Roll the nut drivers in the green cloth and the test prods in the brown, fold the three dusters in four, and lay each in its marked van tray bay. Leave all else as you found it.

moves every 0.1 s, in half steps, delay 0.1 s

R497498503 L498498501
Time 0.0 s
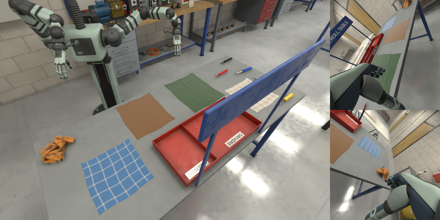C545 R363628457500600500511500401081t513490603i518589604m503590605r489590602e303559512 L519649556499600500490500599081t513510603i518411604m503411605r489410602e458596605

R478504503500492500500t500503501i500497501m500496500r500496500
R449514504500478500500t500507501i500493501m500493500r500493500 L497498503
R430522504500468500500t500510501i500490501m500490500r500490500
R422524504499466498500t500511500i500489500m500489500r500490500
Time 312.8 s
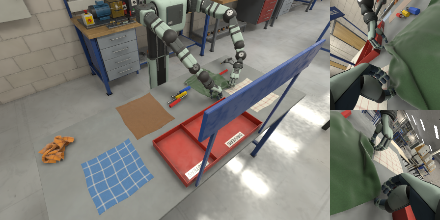C545 R583683466505600500600495501024t513521604i517558606m504557605r489558603e507598499 L619684501498600495536505593025t512479604i518442605m503442605r489442602e612594580

R492470502500504500500 L499472504500496500500
R493470504500504500500 L497472505
R493470504500506500500 L499474503500498500500
R491472505503508501500 L496476506501494502500
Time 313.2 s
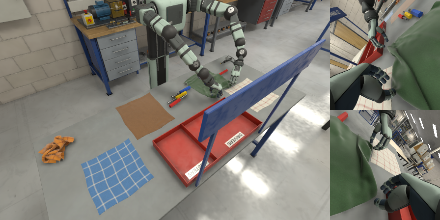C545 R582678466505600500600495498024t513521604i517558606m504557605r489558603e505591496 L619679502498600495535505594025t512479604i518442605m503442605r489442602e614590581

R477478520503516501500e481460485 L482478523503484501500
R460482538501524502500 L469478541502474499500
R452480547499530503500 L460478551502468499500
R450480548501532502500 L457480554502466499500
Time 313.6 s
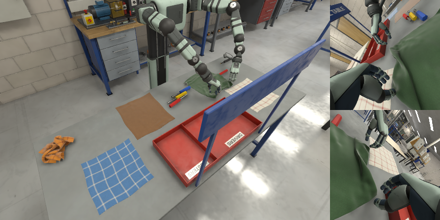C545 R578673470504600500599496486024t513521604i517558606m504557605r489558603e501580493 L616674506498600496524505597025t512479604i518442605m503442605r489442602e617583587

R452482547501530502500 L460482551502468499500e517486545
R453486545501530502500 L462484550503468501500e514492542
R455486544501530502500 L461484548503468501500e509492527
R455484544501530502500 L461482548504468501500e505484522
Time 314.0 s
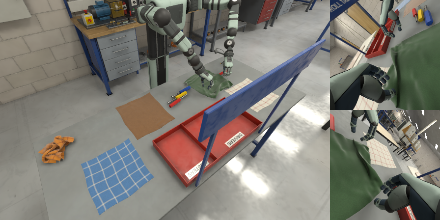C545 R567669481503600499592497460024t513521604i517558606m504557605r489558603e495568492 L606670519499600497496503600025t512479604i518442605m503442605r489442602e621578599

R453482545501530502500 L459480549502468499500e502484514
R452484545501530502500 L458484552502468499500e500486506
R453482545501530502500 L457482550504466501500e496484493
R454486546503530503500 L459484549504466501500
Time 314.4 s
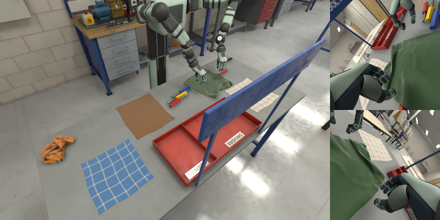C545 R557666491502600499580498441024t513521604i517558606m504557605r489558603e494562494 L598667529500600498471502596025t512479604i518442605m503442605r489442602e621575600

R453486545503532503500 L459484549504468501500
R459486541501528502500 L462484546503470501500
R473490526500518500500 L476488529502480499500
R489496510
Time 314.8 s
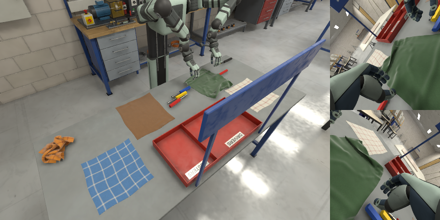C545 R548663499500600501567500426024t513521604i517558606m504557605r489558603e498559497 L591663538499600500452500588025t512479604i518442605m503442605r489442602e619571595

hold
hold
L499500503
hold
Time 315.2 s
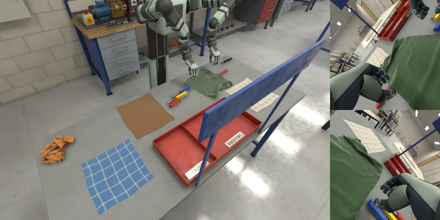C545 R547663500500600501565500424024t513521604i517558606m504557605r489558603e499558497 L590663539500600500449499586025t512479604i518442605m503442605r489442602e618570592

R498498501
hold
hold
hold
R492504496500502500500t500497500i500503500m500504500r500504500 L513502502500498500500t500504500i500496500m501497500r500496500
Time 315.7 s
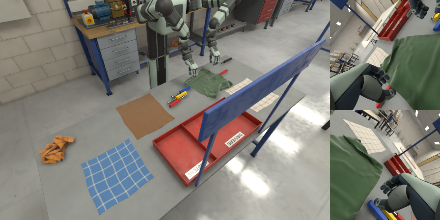C545 R547663500500600501565500424024t513521604i517558606m504557605r489558603e499558497 L590663540500600501449499586025t512479604i518442605m503442605r489442602e618570592

R487508492498504501500t500493500i500506500m500507500r500507500 L528506503498496501500t500507500i500493500m501493500r500493500
R484510488498504501500t500492500i500507500m500508500r500508500 L535508505497494499500t500507500i500493500r500493500
R484510488500504500500 L535508505499494498500
R484510488500504500500 L535508503500494500500i500498500
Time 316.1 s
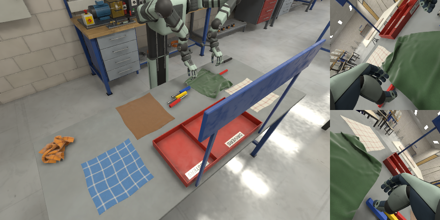C545 R545664498500600500564500423035t513516604i517563606m504563605r489564603e498559497 L595664540500600500447500585036t512485604i518436605m504436605r489436602e620572597

R482508489500504500500t500499500 L535508503500494500500
R482508489500504500500 L535508503500496500500
R482510489500504500500 L533510504500496500500e509514527
R484510488500504500500 L535510505499494498500e508518525
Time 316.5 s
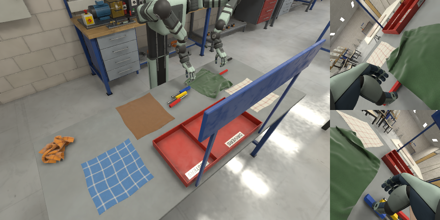C545 R542667495500600500561500421040t513513604i517565606m504566605r489566603e495561494 L604667541500600500443500582039t512487604i518435605m504435605r489434602e622574605

R484508488500504500500 L535508505499494498500e505510522
R484508488500504500500 L535508503498494501500
R484508488 L532506502498494501500
R489506493 L518504503
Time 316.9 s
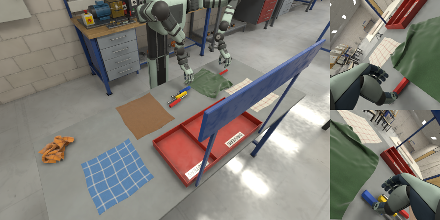C545 R539669492499600500558501419040t513513604i517565606m504566605r489566603e493563493 L612669542500600499440500580039t512487604i518435605m504435605r489434602e623576610

R496502499499502498500
hold
hold
hold
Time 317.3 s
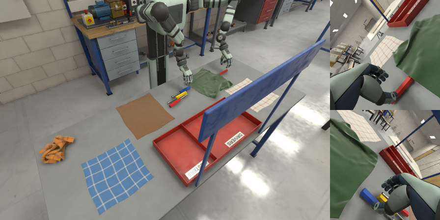C545 R538670492500600500558500418040t513513604i517565606m504566605r489566603e493563493 L614670542500600499439501579039t512487604i518435605m504435605r489434602e624576610

L498498501
R498506501500498500500 L498506501
R501520497500494500500 L500520500502500499500
R503530495500490500500 L500530500
R501532496500490500500 L501532497502498499500
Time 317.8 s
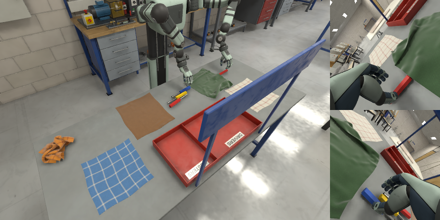C545 R539674491500600500561500421040t513513604i517565606m504566605r489566603e493566492 L614674542500600500439500579039t512487604i518435605m504435605r489434602e623578608

R501530497500492500500 L499530498
R498526501 L498526501
R499522503 L499522503
R497522503 L497522503
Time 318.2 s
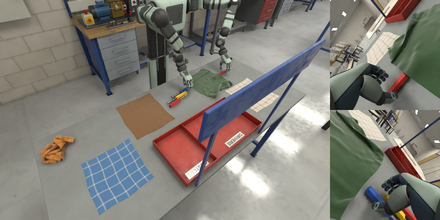C545 R539680491500600500564500423040t513513604i517565606m504566605r489566603e494571491 L615680541500600501438499579039t512487604i518435605m504435605r489434602e623582606

R498518501 L497516503
L498508501
R498500501
hold
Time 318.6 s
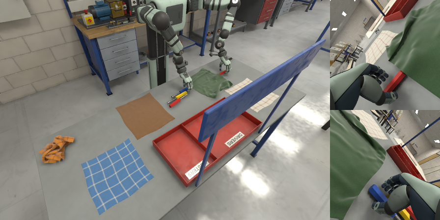C545 R539682491500600500564500423040t513513604i517565606m504566605r489566603e494573491 L615682541500600501438499579039t512487604i518435605m504435605r489434602e623583605

hold
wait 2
R499498498 L500498500
hold
hold
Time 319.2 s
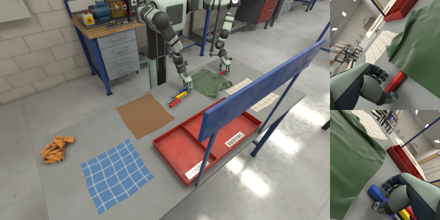C545 R539682490500600500564500423040t513513604i517565606m504566605r489566603e494573491 L615682541500600501438500579039t512487604i518435605m504435605r489434602e623583605

hold
R499500503 L496500501
R499504503 L496504501
R497508503 L498508501
R496508501 L498508501
R496508501 L496508501
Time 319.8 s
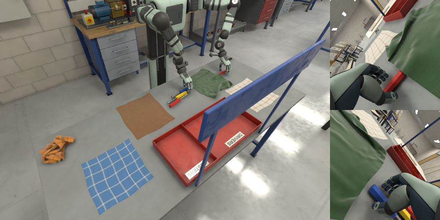C545 R539683491500600500564500423040t513513604i517565606m504566605r489566603e494574491 L615684541500600501438500579039t512487604i518435605m504435605r489434602e623584604

R496508501 L496506501
R499508503 L498506501498500501500
R499508503 L498506501
R498508501 L499508503
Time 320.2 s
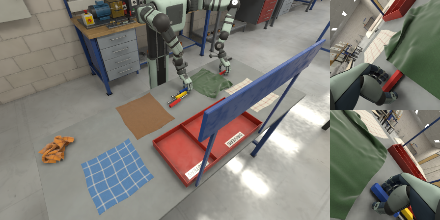C545 R539685491500600500564500423040t513513604i517565606m504566605r489566603e495575491 L614685541500600500438500579039t512487604i518435605m504435605r489434602e623585604

R498498501 L498498501
hold
hold
hold
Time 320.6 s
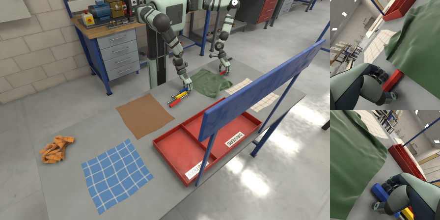C545 R539685491500600500564500423040t513513604i517565606m504566605r489566603e495576491 L614686541500600500438500579039t512487604i518435605m504435605r489434602e623585604

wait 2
Rt500501500i500498500m500499500r500498500 Lt500499500i500501500m500501500r500501500
Rt500505500i500495500m500495500r500495500 Lt500495500i500505500m500505500r500504500
R498498501i500494500r500494500 L498496501r500505500
Rt500505500i500494500m500495500r500494500 Lt500495500i500505500m500505500r500505500
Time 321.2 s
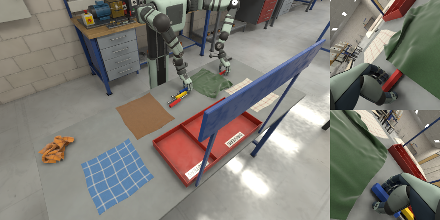C545 R539685491500600500564500423035t513515604i517562606m504563605r489563603e495576491 L614686541500600500438500579035t512484604i518437605m504437605r489436602e623585604

Rt500504500i500494500m500495500r500494500 Lt500496500i500505500m500505500r500505500
Rt500504500i500494500m500495500r500494500 Lt500496500i500505500m500505500r500504500
Rt500504500i500494500m500495500r500494500 Lt500496500i500505500m500505500r500504500
Rt500504500i500493500m500495500r500494500 Lt500496500i500505500m499505500r500504500
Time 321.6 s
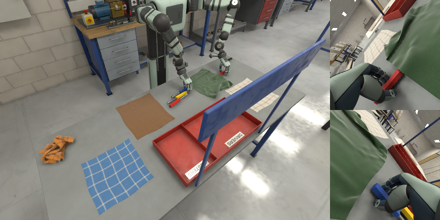C545 R539685491500600500564500423024t513520605i517555606m504557605r489556603e495576491 L614685541500600500438500579024t513480604i518443605m504443605r489442602e623585604

Rt500499500m500495500r500499499 Lt500496500i500505500m499505500r500504500
Ri500499499m500495500 Lt500496500i500505500m500505500r500504500
Rm500495500 Lt500498499i500502499m500501499r500505500
Rt500502500 Lt501490497i500505498m500502498r500506500
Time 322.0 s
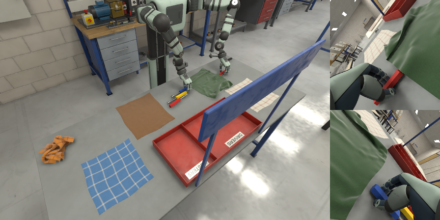C545 R539685491500600500564500423021t513518605i517552606m504552606r489554602e495576491 L614685541500600500438500579018t513478605i518447606m503448606r489447602e623585604

Rt500510498i500493499m500499499 Lt502482495i499508497m500504498
Rt501518496i500489498m500497498r500499500 Lt502480493i499510496r500502499
Rt502523493i500486496m500495497r501498500 Lt501480493i499511496m501505498r501503499
Rt502521494i499487495m500494497 Li500512496m501505498
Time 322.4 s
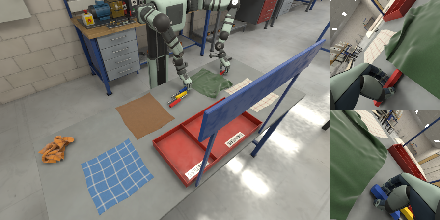C545 R539685491500600500564500423018t513520604i518551606m504552606r489554602e495576491 L615685541500600500438500579016t514476604i517447605m503448605r489450602e623585604

Rt502521494i499486495m500492497 Lt500482494r501502499
Rt502520494r500497499
Rm500493497
hold
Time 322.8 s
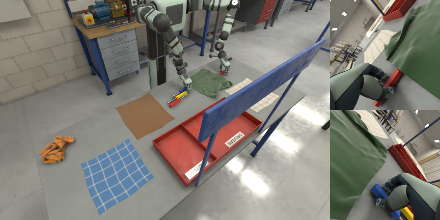C545 R539685491500600500564500423016t513522604i518550606m503551605r490553602e495576491 L614685541500600500438500579015t514475604i518448605m504448605r490450602e623585604

hold
hold
hold
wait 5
R498488501 L504498507499500498500
